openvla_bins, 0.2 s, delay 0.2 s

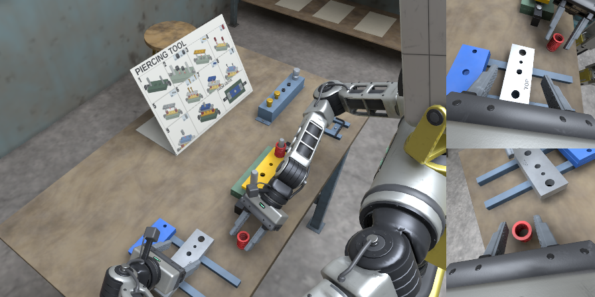R 47 229 936, -56 81 18, -64 -56 52, 46. L -100 253 874, 44 -2 90, 81 42 -40, 78. Base. Camera 879, 0 -68 -73

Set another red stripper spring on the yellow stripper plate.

128 128 129 128 128 128 107 128 128 128 128 128 128 182 128 128 128
